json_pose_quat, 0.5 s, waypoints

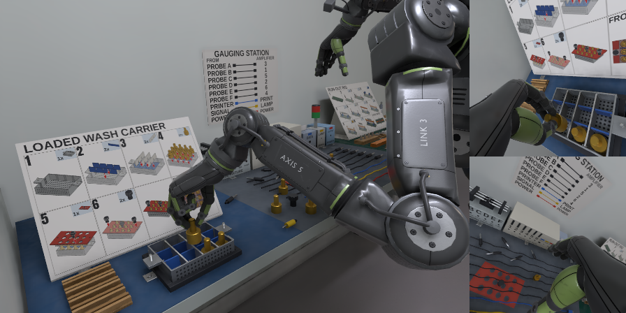R 423 51 363, 0 0 -100, 100 0 0, 96, tips 15 -12 123, 21 106 124, 4 106 125, -13 107 122, -28 104 102. L 203 575 106, 4 6 -100, -49 -87 -7, 5, tips 16 -37 123, 23 -57 124, 6 -58 125, -10 -43 56, -22 -42 51. Base. Camera -326 694 394, 89 -36 -29, -40 -92 -6
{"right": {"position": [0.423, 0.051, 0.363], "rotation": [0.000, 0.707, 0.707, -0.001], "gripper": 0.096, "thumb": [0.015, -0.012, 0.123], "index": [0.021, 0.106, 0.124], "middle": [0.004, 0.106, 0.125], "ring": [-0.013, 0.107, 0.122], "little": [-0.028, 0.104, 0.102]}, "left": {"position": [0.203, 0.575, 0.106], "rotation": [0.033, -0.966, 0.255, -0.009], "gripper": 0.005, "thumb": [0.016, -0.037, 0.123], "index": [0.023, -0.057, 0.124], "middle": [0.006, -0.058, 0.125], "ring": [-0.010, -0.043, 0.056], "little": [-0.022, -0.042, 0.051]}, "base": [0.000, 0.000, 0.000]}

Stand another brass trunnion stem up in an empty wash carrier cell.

{"right": {"position": [0.424, 0.052, 0.363]}, "left": {"position": [0.196, 0.583, 0.093], "rotation": [0.035, -0.966, 0.255, -0.008], "gripper": 0.000, "thumb": [0.016, -0.051, 0.118], "index": [0.022, -0.051, 0.123], "middle": [0.005, -0.050, 0.121]}}
